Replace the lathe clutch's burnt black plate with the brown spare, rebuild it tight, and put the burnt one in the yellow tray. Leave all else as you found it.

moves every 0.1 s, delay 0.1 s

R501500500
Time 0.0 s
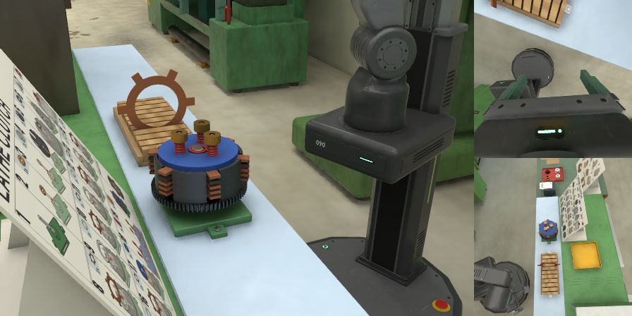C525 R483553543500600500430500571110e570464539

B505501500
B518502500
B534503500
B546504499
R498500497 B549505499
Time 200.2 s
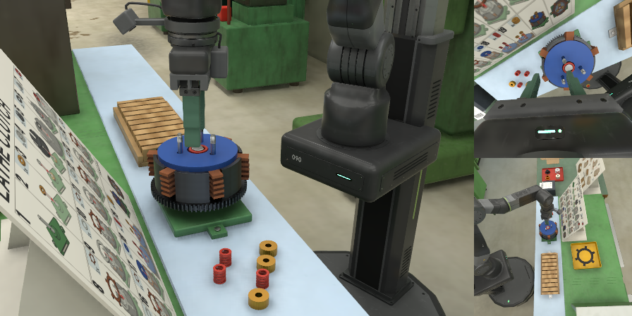C525 R488569412499600499501501600054e544475477

R512501473501458500500
R513504471501453500500
R514510469500451500500
R513518470500452500500
R512531473500456500500
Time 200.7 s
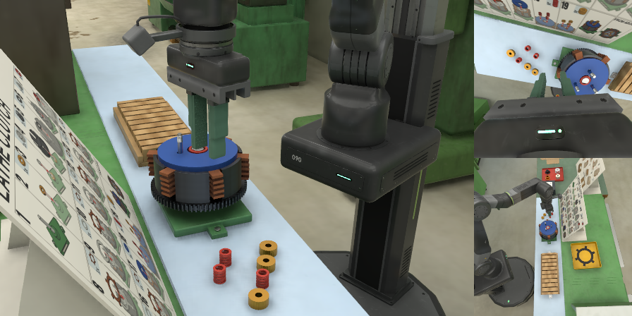C525 R494571398499600500431500572029e545479468

R510542477500462500500
R507544484500473500500
R505539490500483500500
R503529496499491500500
R501520500
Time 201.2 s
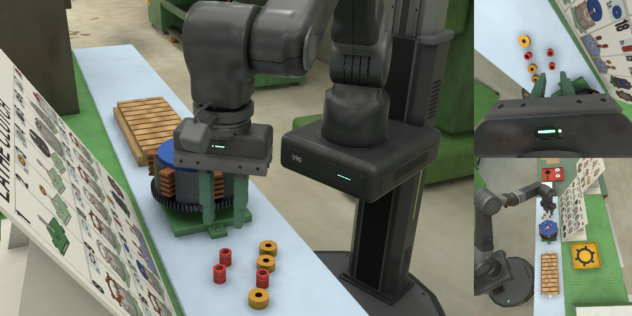C525 R498589387500600501403499522029e543489455

R500510502
R499502501500500500500
R500499501
R500499501
R500500501
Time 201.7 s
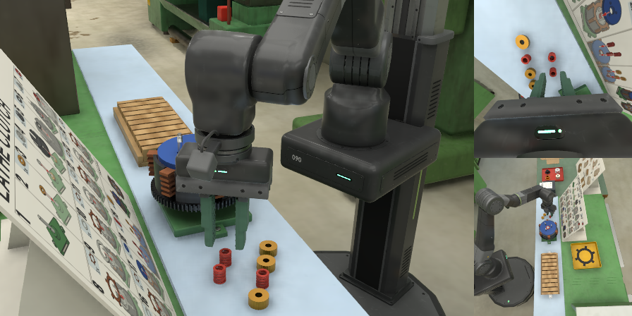C525 R499597386500600500401500517029e543491453

R500506501
R500514501
R500516502
R500513502
R500506502
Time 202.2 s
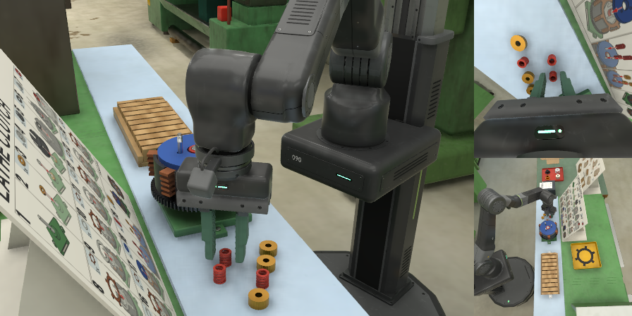C525 R499602386500600500401500517029e542493451

hold
hold
R500500501500500500483
hold
hold
hold
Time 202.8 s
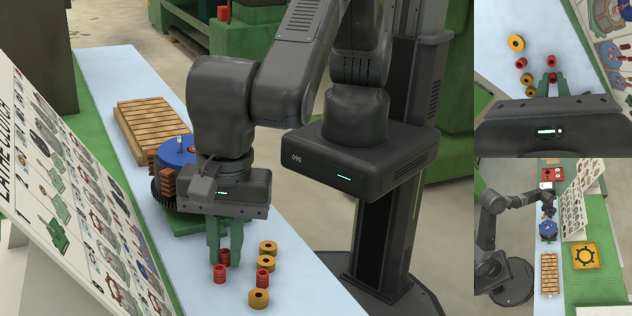C525 R499604386500600500401500517016e542493450

hold
hold
R500499501499500500496
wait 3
R500487501
R500473501
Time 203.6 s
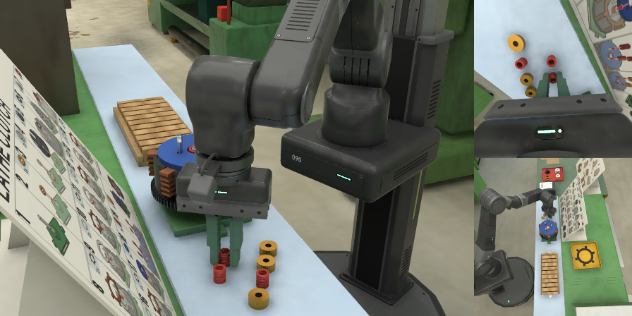C525 R499604386500600500401500517015e542493451

R500457504
R499446510
R496441518
R494444526
R492457536
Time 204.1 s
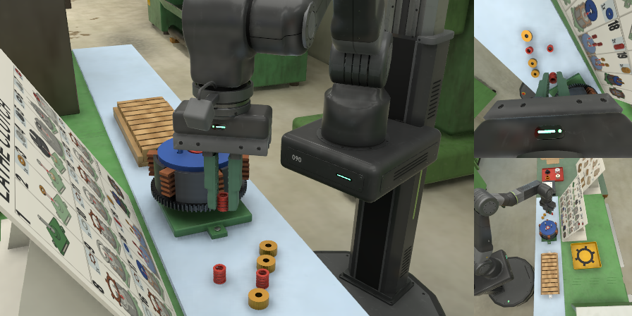C525 R498584389499600499401500517015e545484461

R490471546
R488484555
R487492559
R488497555
R490499547501500500500
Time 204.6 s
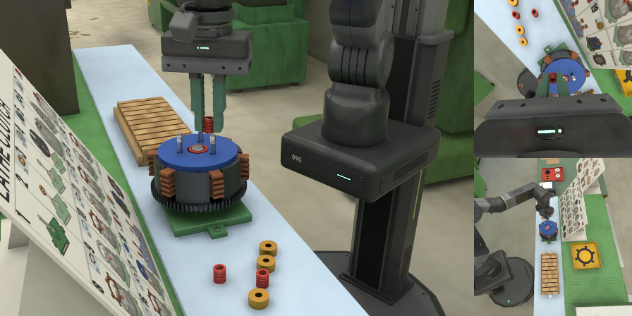C525 R492567415500600499401500517015e547473481

R493504532
R496508518
R499506507
hold
R501499501
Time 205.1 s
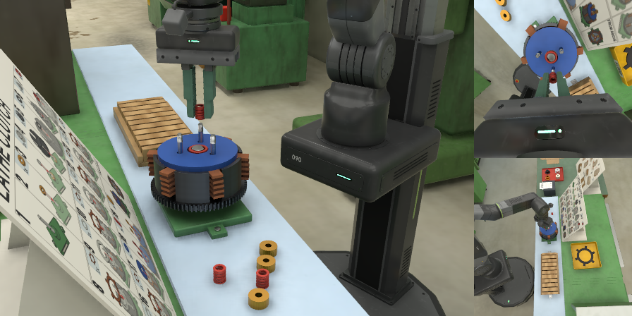C525 R489569429500600500401500517015e548470488

hold
R500500501
R500502501
R500504501
R501505501
R501505501
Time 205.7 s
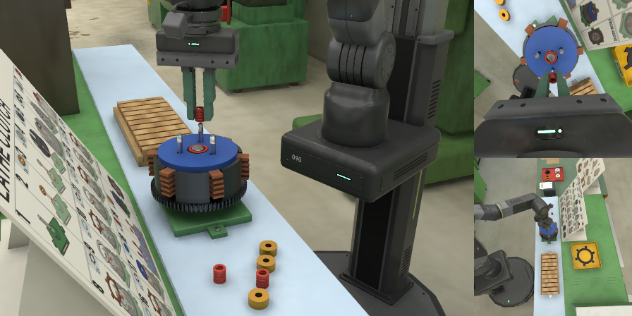C525 R489570430500600500401500517015e547470488

R501505501
R500504501
R500504501
R500505501
R501505501
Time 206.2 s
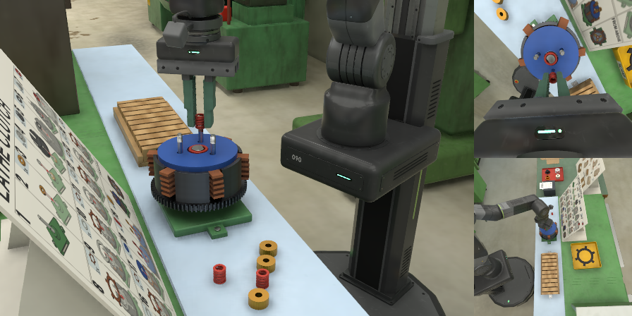C525 R489573430500600500401500517015e547470487

R501504501
R501504501
R500505501
R500505501
R500505501
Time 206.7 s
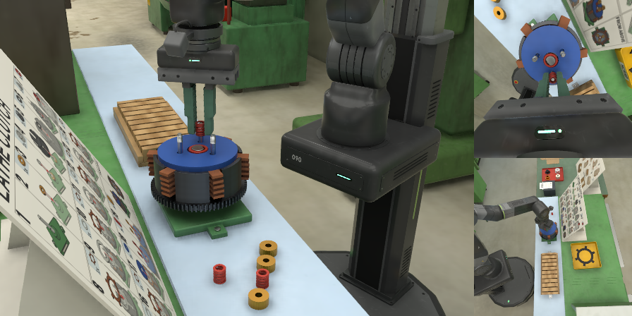C525 R489576430500600500401500517015e546471486

R501504501
R501504501500500500511
hold
hold
hold
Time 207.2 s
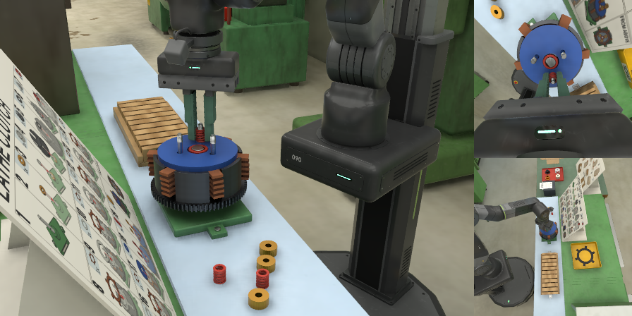C525 R489578430500600500401500517015e545471485

hold
R500500501
hold
hold
R501499501
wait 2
R500488501
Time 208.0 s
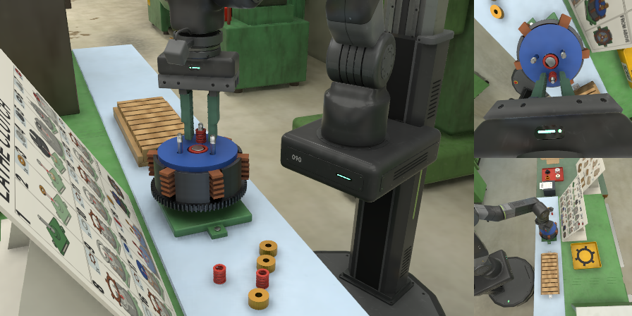C525 R489578430500600500401500517026e545471485

R501478500
R502475495
R503480487500500500503
R505488470
R508496455
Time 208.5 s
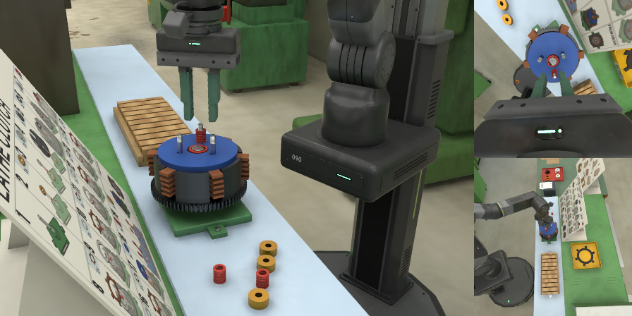C525 R489569426500600500401500517026e547470487

R509501445
R510504442
R509513445
R508524451
R508535457
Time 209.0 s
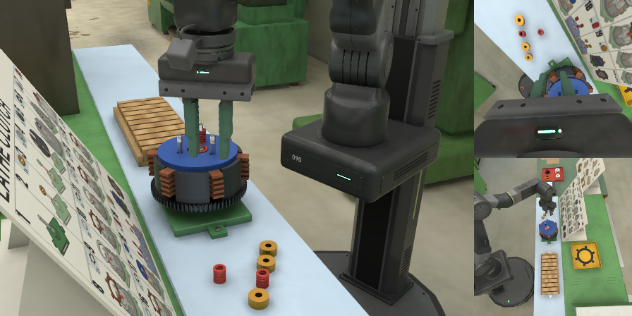C525 R493571399500600501401500517029e545479469

R507542461
R505542468
R504537476
R502527486
R501518494
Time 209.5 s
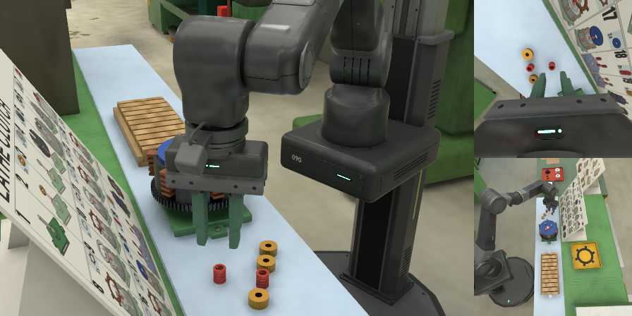C525 R497593378500600501401500517029e542493450

R500509500
hold
hold
R500499501
R500500501
R500507501
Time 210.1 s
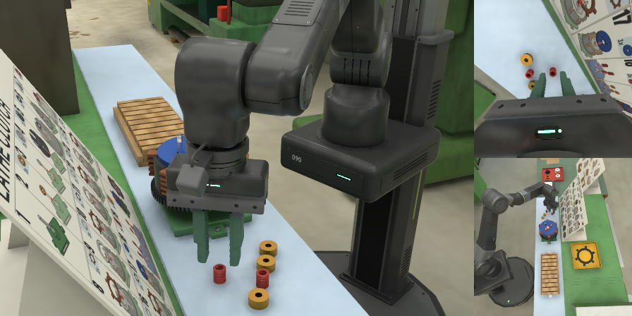C525 R497597378500600500401500517029e541496448

R500514502
R500516502
R500512502
R501506502
hold
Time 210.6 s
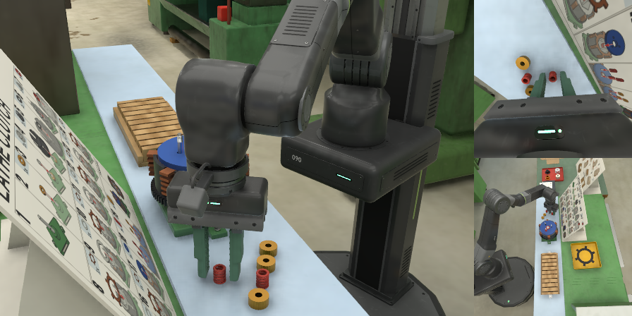C525 R497603378500600500401500517029e540498446

R500499501
R500499501500500500482
R500500501
hold
hold
hold
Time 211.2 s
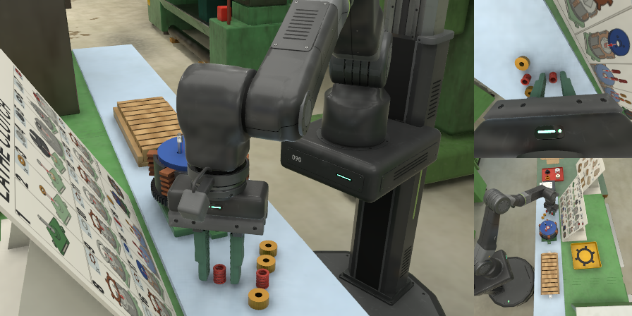C525 R497604378500600500401500517023e540499445

hold
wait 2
R500486501
R500471502
R499458510
R498451520
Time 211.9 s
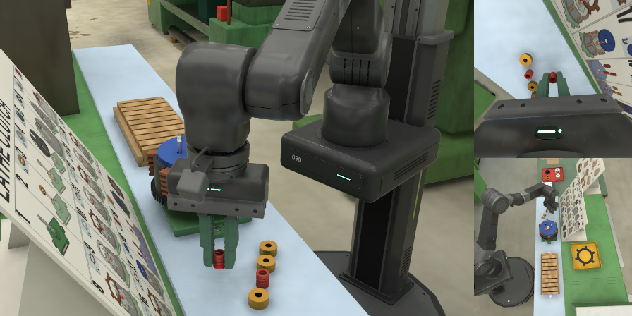C525 R497598378500600500401500517015e541496447

R497447532
R497448542
R497455550
R496465556
R496479557
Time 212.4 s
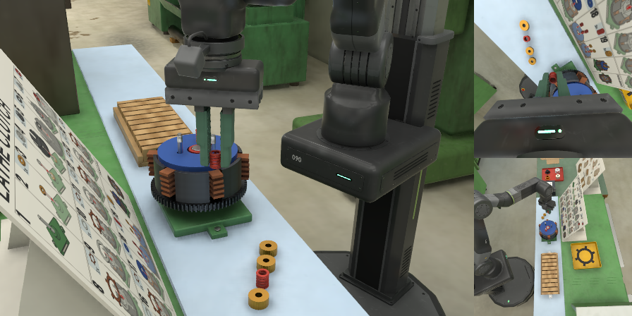C525 R496572396500600500401500517015e545480467

R496491552
R497502538
R499508523
R500506510
R500502503
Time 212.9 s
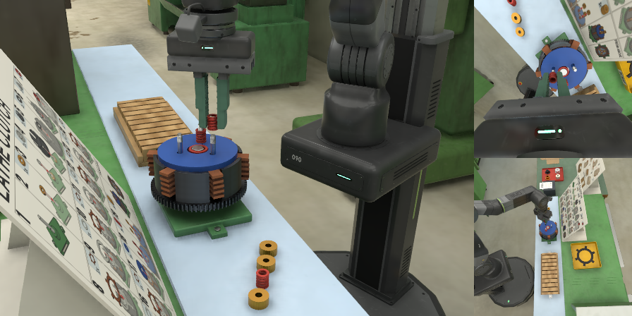C525 R494569419500600500401500517015e548472483

hold
hold
hold
R501501501
R501503501
R500505501
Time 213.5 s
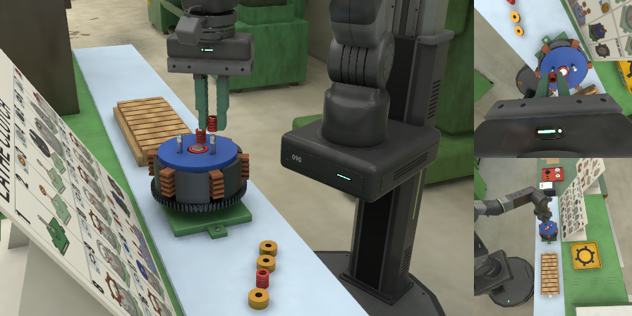C525 R494570419500600500401500517015e548472483

R500505501
R500505501
R501504501
R501504501
R501505501
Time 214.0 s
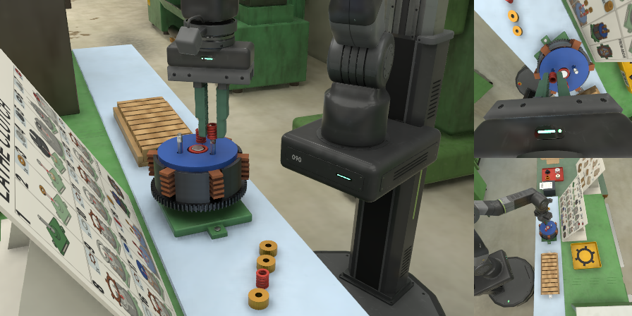C525 R494572419500600500401500517015e548472482

R500505501
R500505501
R500504501
R501504501
R501505501
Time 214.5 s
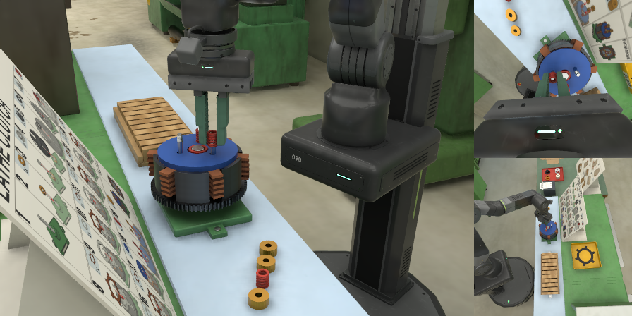C525 R494575419500600500401500517015e547473481

R501505501
R500504501
R500503501500500500511
R500502501
hold
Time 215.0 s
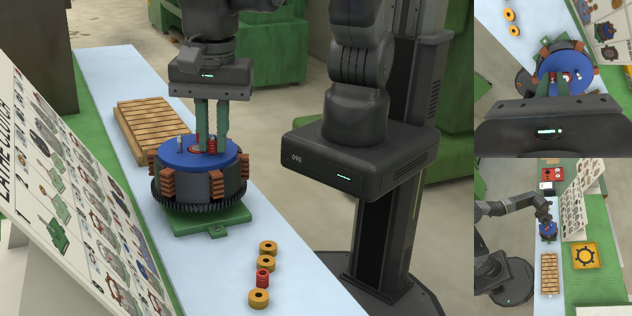C525 R494578419500600500401500517015e546473479

hold
R501499501
hold
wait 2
R500488501
R501477500
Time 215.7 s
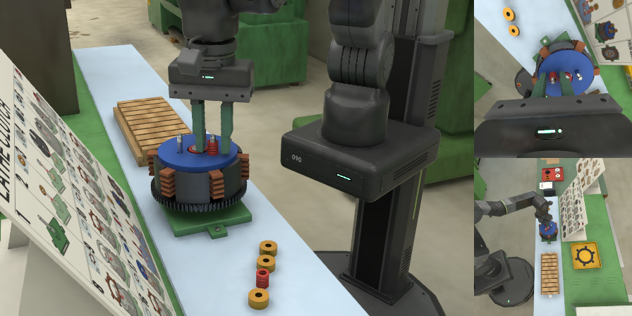C525 R494578419500600500401500517026e546473479

R504475494
R507481485500500500503
R512491468
R518501454
R520515449
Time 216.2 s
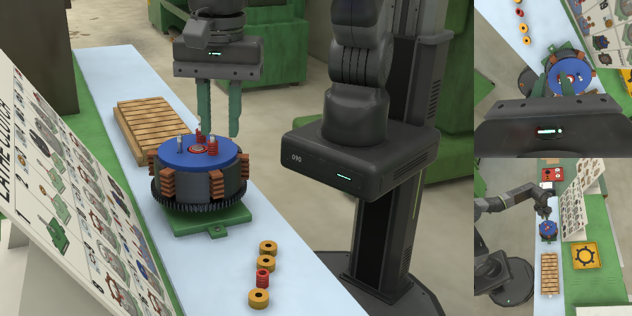C525 R498569409500600500401500517029e548473479

R520526451
R519535453
R518540455
R515539462
R512535470
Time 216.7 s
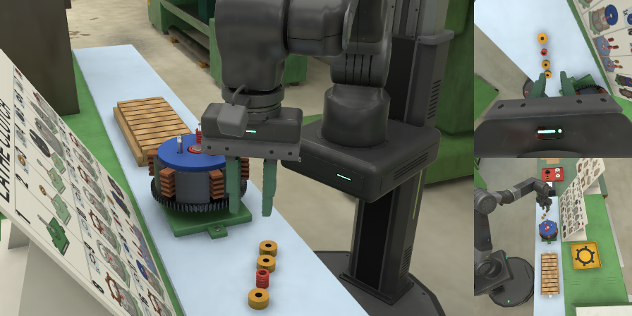C525 R508586383500600501401500517029e548486457

R507527481
R504519492
R501509499
R500503501499500500500
hold
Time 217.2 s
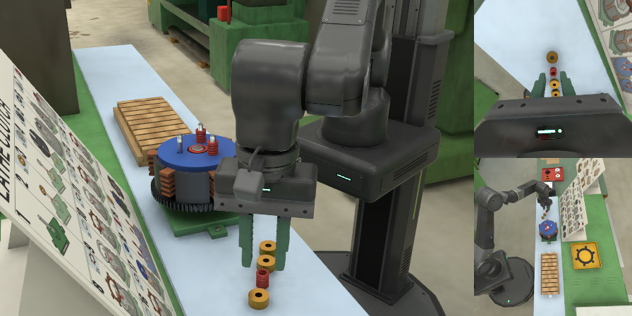C525 R510597375500600500401500517029e548494448

hold
R499506501
R499514501
R500516502
R500512502
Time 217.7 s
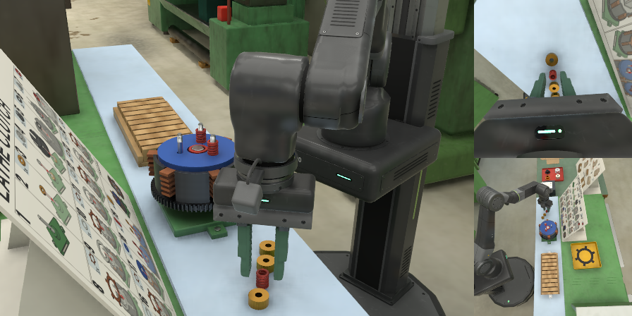C525 R510601375500600500401500517029e548495446

R500506501
R500502501
hold
R500499501500500500482
R500499501
hold
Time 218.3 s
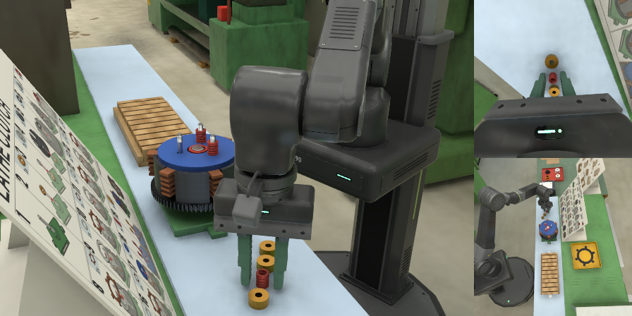C525 R510603375500600500401500517029e547496445

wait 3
R500499501500500500496
hold
hold
R500487502
R499473503
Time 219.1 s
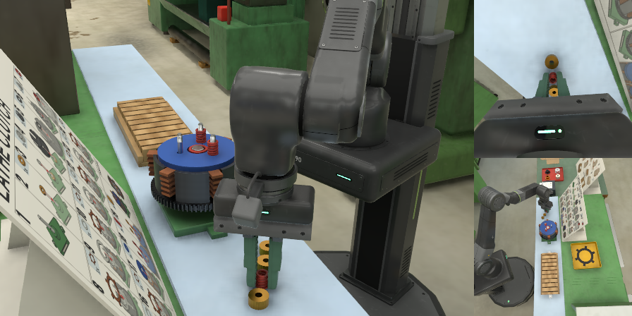C525 R510603375500600501401500517015e547497445

R496463507
R492460514
R484458527
R477457538
R472457544
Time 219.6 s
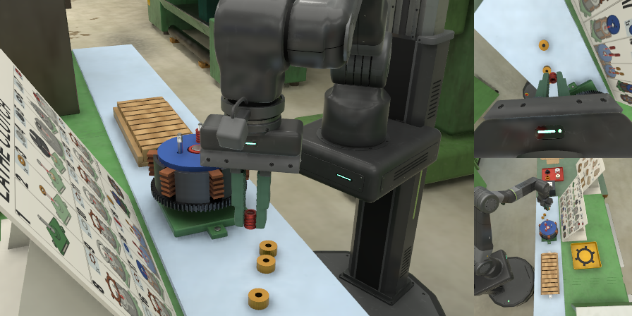C525 R505583383500600500401500517015e548488455

R471460546
R469469549500500500500
R467480552
R469489550
R474496543
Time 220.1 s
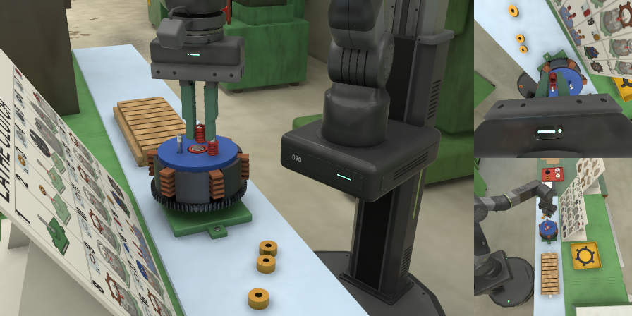C525 R489567409500600499401500517015e545476474

R482503529
R490508516
R496507507
R499502503
hold
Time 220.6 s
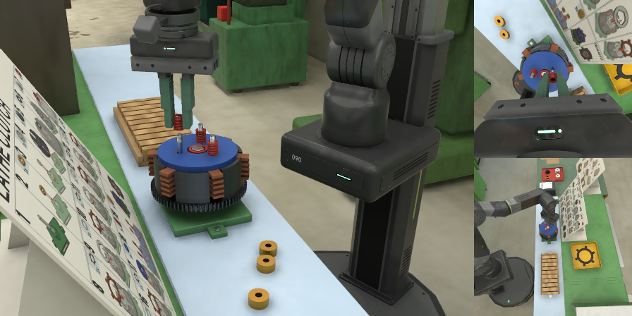C525 R482569420500600500401500517015e542474480

hold
hold
R501501501
R501504501
R501505501
R501505501
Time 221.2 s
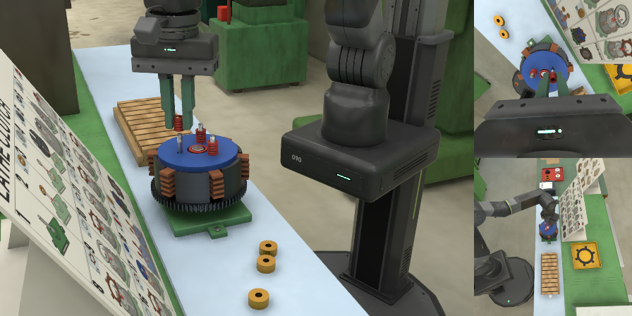C525 R482570420500600500401500517015e542474480

R500504501
R500505501
R500505501
R501504501
R501504501
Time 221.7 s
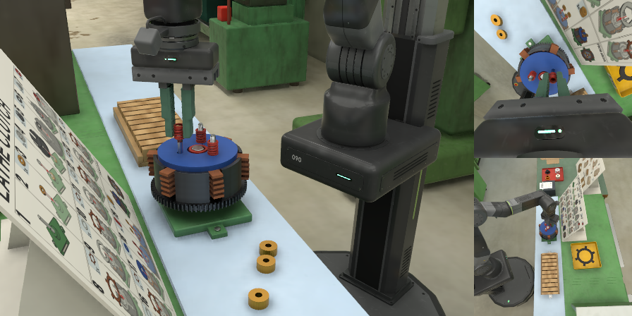C525 R482573420500600500401500517015e541475479

R501504501
R500505501
R500505501
R500505501
R501505501
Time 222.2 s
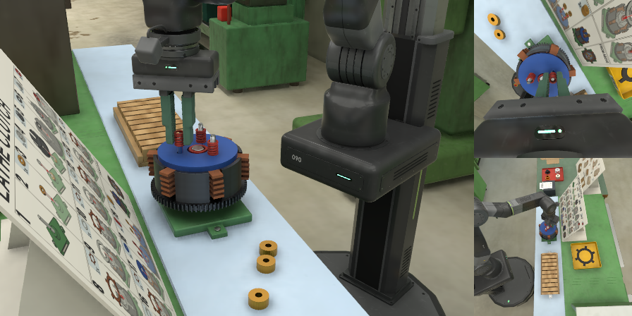C525 R482576420500600500401500517015e541475478

R501504501
R501503501500500500511
R500502501
hold
hold
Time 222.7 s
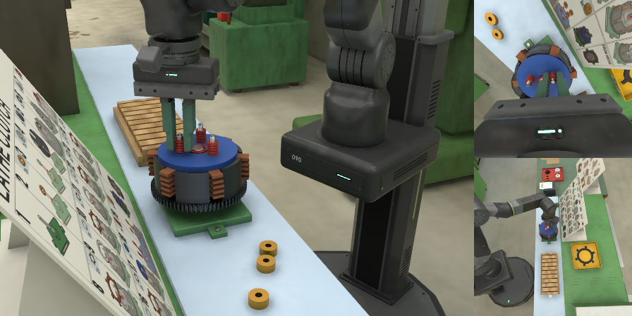C525 R482578420500600500401500517015e540476477

hold
hold
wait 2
R501488501
R501477500
R504475495
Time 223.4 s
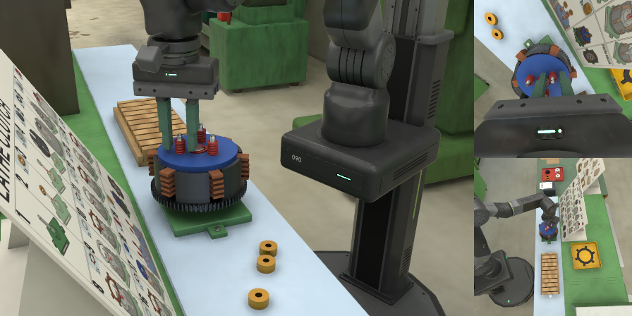C525 R482577420500600500401500517026e540476478

R508481486500500500510
R516490471
R523498457
R528508450
R528516448
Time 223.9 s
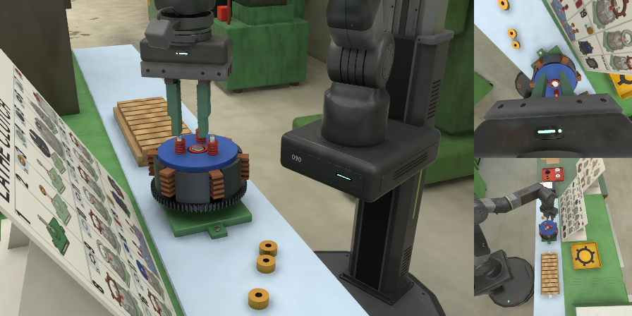C525 R486569411500600500401500517026e543477474

R527525450
R526531452
R525534453
R524535455
R520534463
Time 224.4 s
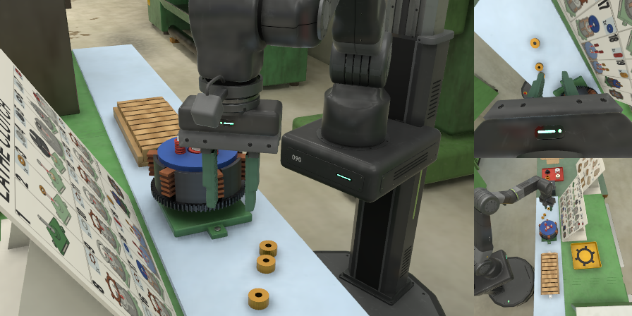C525 R502582381500600500401500517036e546489454

R515532472
R508526484
R504519494
R501509500
hold
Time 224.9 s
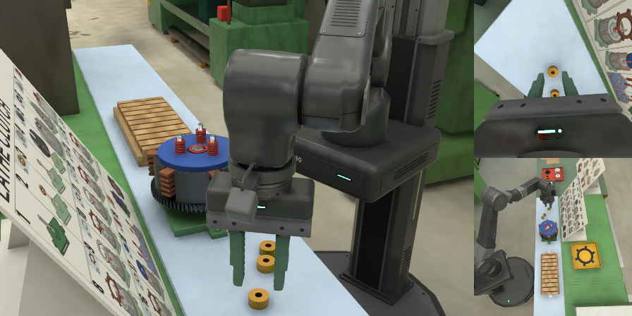C525 R509597367500600500401500517036e547500442

hold
hold
hold
R499499502
hold
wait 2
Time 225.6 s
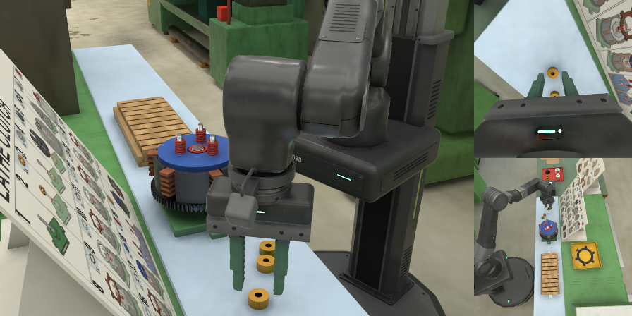C525 R509599367500600500401500517036e547500442

R500504501
R500510501
R500512501
R500509501
R500504502
hold
